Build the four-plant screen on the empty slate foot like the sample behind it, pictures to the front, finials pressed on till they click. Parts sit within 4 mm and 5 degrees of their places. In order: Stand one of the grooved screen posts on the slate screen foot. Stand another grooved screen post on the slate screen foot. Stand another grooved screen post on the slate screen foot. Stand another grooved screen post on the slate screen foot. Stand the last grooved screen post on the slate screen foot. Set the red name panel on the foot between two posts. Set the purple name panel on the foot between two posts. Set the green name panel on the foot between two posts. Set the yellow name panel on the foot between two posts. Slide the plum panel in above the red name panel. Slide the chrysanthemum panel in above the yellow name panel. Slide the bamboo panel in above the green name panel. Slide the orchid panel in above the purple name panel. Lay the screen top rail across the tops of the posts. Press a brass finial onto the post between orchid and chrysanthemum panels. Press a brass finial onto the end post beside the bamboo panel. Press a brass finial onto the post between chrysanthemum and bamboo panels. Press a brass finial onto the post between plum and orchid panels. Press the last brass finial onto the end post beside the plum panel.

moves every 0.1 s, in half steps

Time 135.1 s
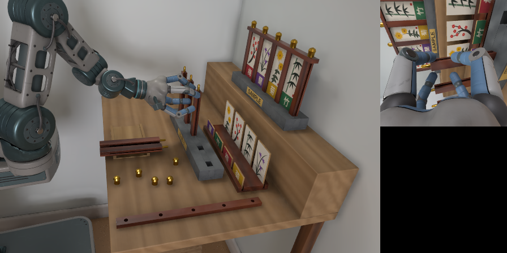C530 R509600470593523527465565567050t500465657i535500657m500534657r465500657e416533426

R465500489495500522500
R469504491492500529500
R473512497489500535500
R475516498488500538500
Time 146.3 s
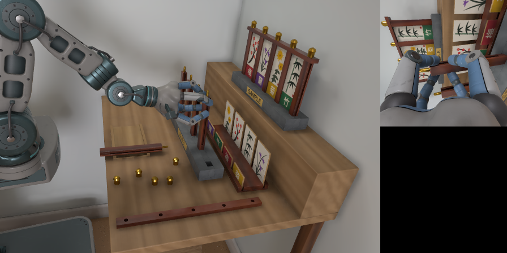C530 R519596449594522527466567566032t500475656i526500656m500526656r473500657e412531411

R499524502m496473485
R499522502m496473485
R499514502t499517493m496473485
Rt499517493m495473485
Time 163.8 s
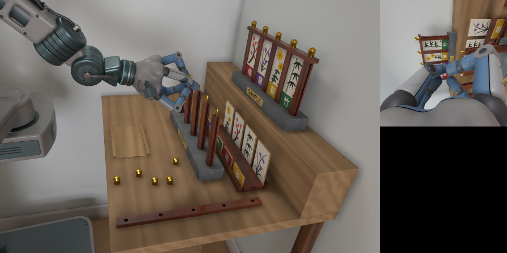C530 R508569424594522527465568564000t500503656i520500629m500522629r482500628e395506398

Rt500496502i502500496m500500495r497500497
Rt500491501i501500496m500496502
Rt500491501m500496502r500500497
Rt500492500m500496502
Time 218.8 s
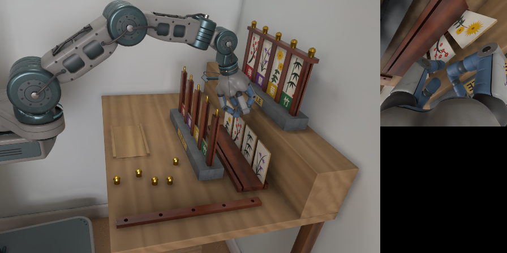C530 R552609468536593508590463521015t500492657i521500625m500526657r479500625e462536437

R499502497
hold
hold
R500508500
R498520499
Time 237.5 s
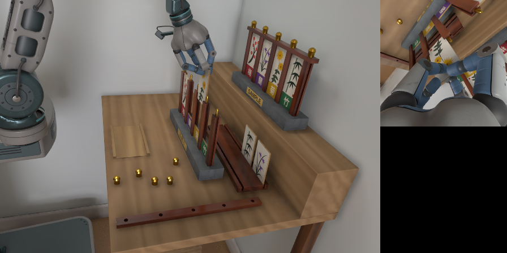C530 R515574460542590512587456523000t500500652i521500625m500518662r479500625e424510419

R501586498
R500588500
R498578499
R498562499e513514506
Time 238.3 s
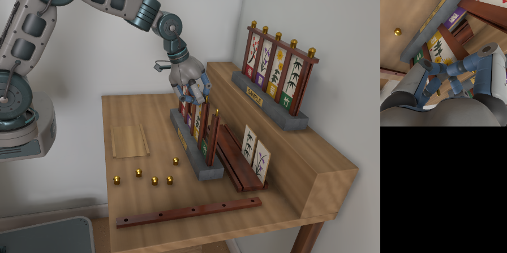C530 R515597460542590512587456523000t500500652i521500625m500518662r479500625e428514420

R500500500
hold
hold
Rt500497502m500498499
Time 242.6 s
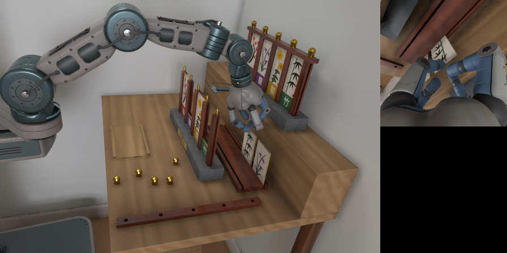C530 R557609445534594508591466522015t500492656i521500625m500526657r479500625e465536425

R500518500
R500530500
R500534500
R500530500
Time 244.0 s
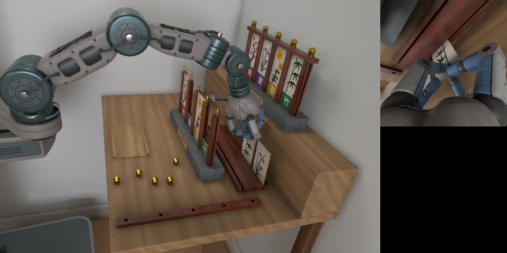C530 R557617445533594508591466522002t500499652i521500625m500520659r479500625e466539425

Rt500502500
Rm500494500
Rt500504499
Rt500504498m500493499
Rt500504497m500492498
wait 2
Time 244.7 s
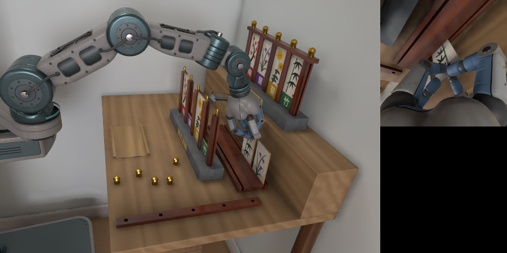C530 R557617445534594508591466522000t500500652i521500625m500518661r479500625e466539425

R500492500
R498478499
R494454499
R486434498501500498500
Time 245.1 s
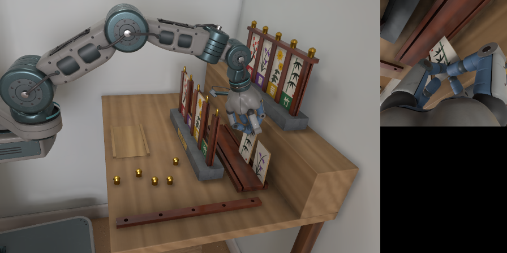C530 R556610445534594508591465521000t500501652i521500625m500518661r479500625e465536425

R471416496
R456406491502498496500e447452477
R442402488502498496500
R434404486502498496500
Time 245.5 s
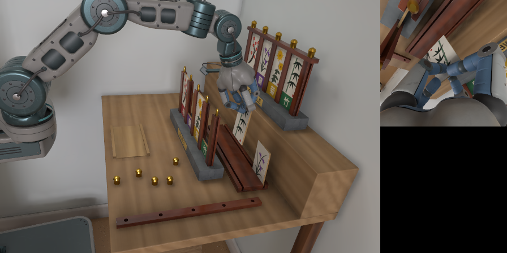C530 R546591443537593509590462522000t500501652i521500625m500518661r479500625e455526421

R433404488500498496500
R435404489500498496500
R435402489502498496500
R436406487
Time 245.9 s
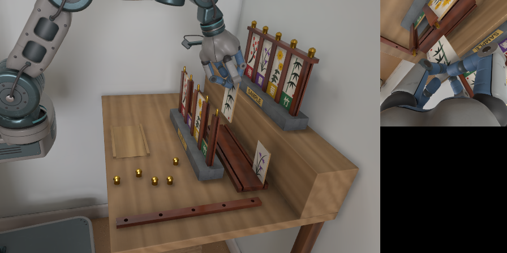C530 R533571441540591510588459523000t500501652i521500625m500518661r479500625e439515417

R438416486501500498500
R442432488
R456458491
R472482494
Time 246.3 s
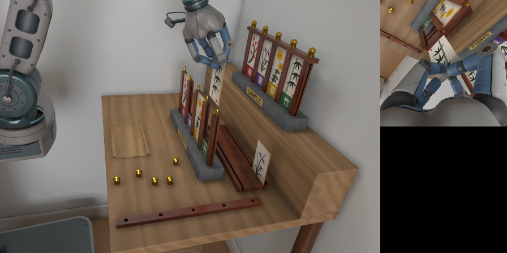C530 R522559439541591510588458523000t500501652i521500625m500518661r479500625e427510413

R488494497
R496498498
hold
hold
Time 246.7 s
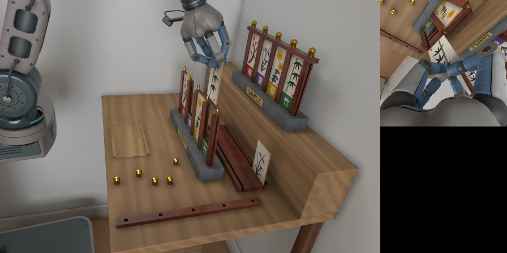C530 R521558439541591510588458523000t500501652i521500625m500518661r479500625e426509413

hold
R500506500501498498500
R500512500502498496500
R501520498
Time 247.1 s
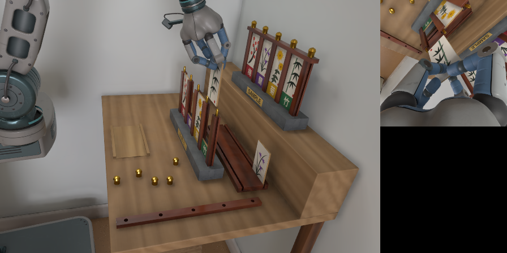C530 R521560439542590511587457523000t500501652i521500625m500518661r479500625e425509412

R500526500
R500528500
R500524500501500498500
R501516498
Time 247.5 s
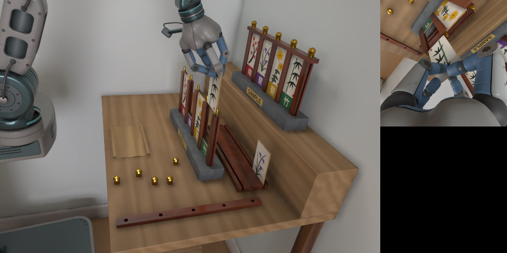C530 R521565438543590511587456523000t500501652i521500625m500518661r479500625e424509411

R498512499
R500512500
R500514500
hold
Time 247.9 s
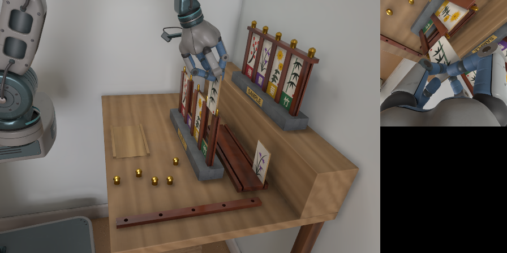C530 R521568438543590511587456523000t500501652i521500625m500518661r479500625e424509411

hold
hold
R500510500
R501526498499500502500
R498552499e506512496
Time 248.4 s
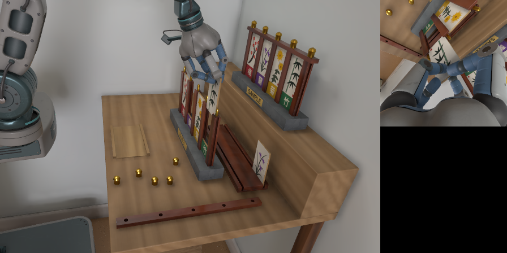C530 R521570438542590511587456523000t500501652i521500625m500518661r479500625e424509411

R500572500
R498584499
R500588500
R500578500
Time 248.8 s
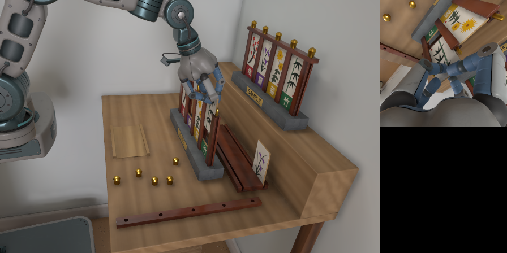C530 R521587438542590511587457523000t500501652i521500625m500518661r479500625e427512411

R498562499
R498542499
R500524500
hold
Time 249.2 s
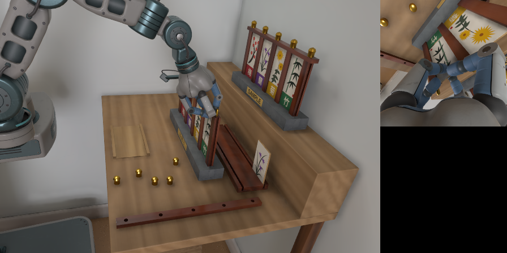C530 R521597438542590511587457523000t500501652i521500625m500518661r479500625e429514412

hold
hold
R500500500t500487507m500506500
Rt500480510
Rt500477510
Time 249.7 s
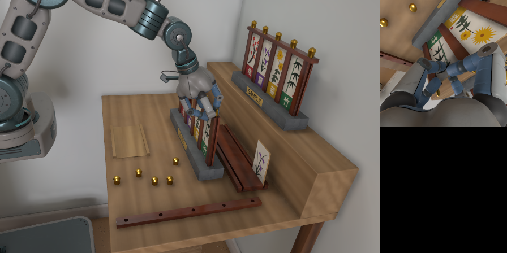C530 R521597438542590511587456523012t500490658i521500625m500521661r479500625e429514412

Rt500495502m500506500
Rt500507497m500506499
Rt500512495m500505499
Rm500503499
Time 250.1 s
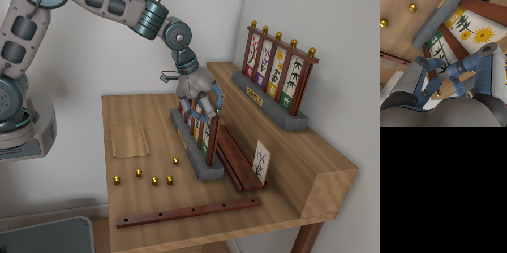C530 R521597438542590511587457523021t500488658i521500625m500528661r479500625e429514412

Rm500500498
Rm500499498
Rm500498498
hold
Rm500499499
hold
R500494500
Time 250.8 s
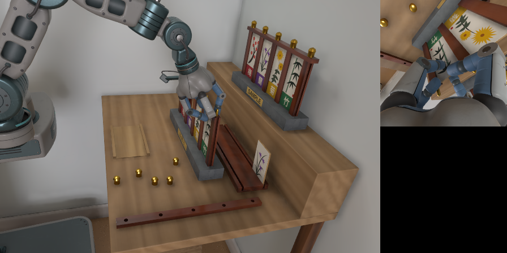C530 R521597438542590511587457523016t500492657i521500625m500526658r479500625e429514412

R500484500
R502468501
R504450500
R521442496500500504500
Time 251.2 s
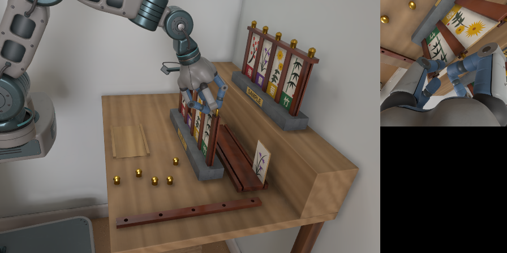C530 R522589438542590511587457523016t500492657i521500625m500526658r479500625e428513411

R546450490499502506500
R575472483499502508500
R596496477497502507500
R603520469497502507500
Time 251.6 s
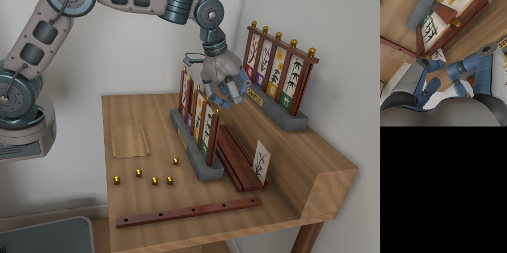C530 R538585434536593510590462523016t500492657i521500625m500526658r479500625e441517414

R599542463497502507500
R591556462498502505500e597574503
R582568462498502505500
R570574465498502504500
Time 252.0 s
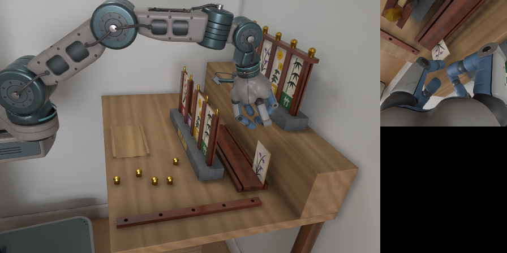C530 R556597426531595508592468522016t500492657i521500625m500526658r479500625e462532415

R553572475499502502500
R532558486
R516538494498500499500
R504522500
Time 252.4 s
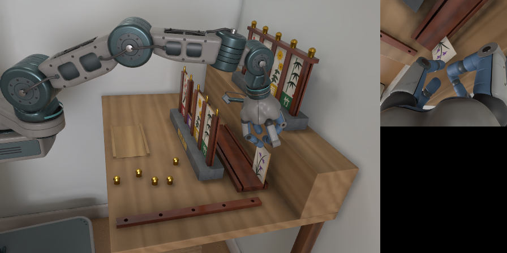C530 R562608423529595507593470522016t500492657i521500625m500526658r479500625e471542415

hold
hold
hold
hold
R501510498
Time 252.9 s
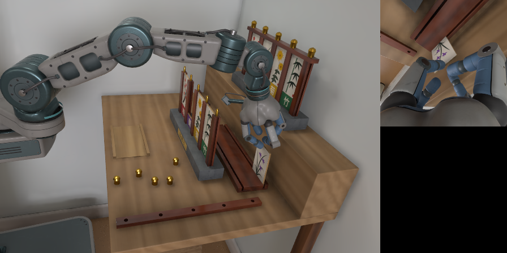C530 R562609423530595507593469522016t500492657i521500625m500526658r479500625e471542416

R502520496502502501500
R502530496
R501534498
R500528500
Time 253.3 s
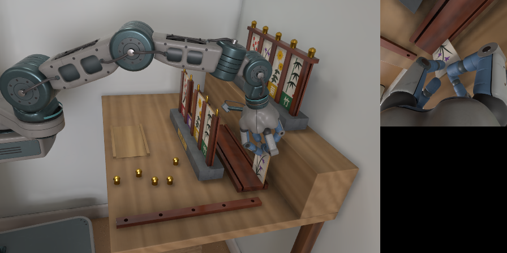C530 R562615423529595507593470521016t500492657i521500625m500526658r479500625e472544415

R500518500
R500508500
hold
hold
Rt500508495m500494501
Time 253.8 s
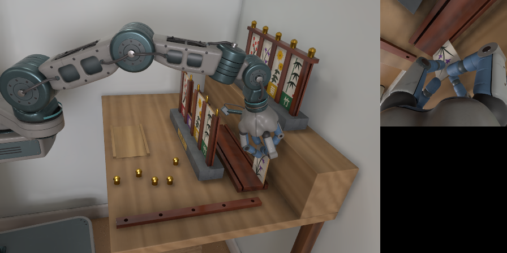C530 R562617423530595507593469521015t500492657i521500625m500526658r479500625e472544415

hold
hold
Rm500494500
Rm500494500
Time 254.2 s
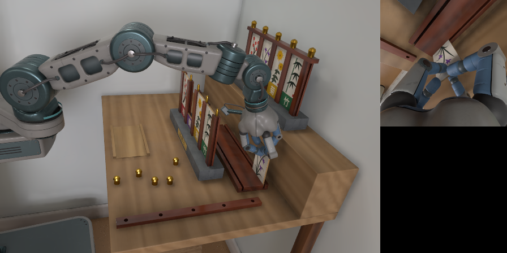C530 R562617423530595507593469521002t500499652i521500625m500520659r479500625e472544415

Rt500501500
Rt500502499m500494500
Rt500504499
Rt500505498m500493499
Rt500505497m500492498
Rt500505496
hold
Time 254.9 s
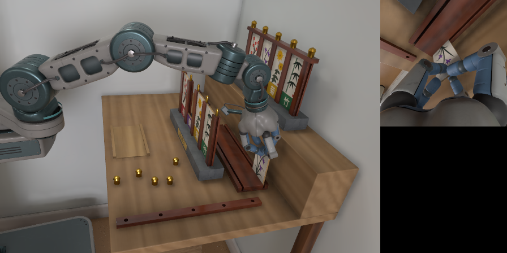C530 R562617423530595507593469521000t500501652i521500625m500519661r479500625e472544415

hold
R500492500
R499480502
R495460507501500498500
R487444514
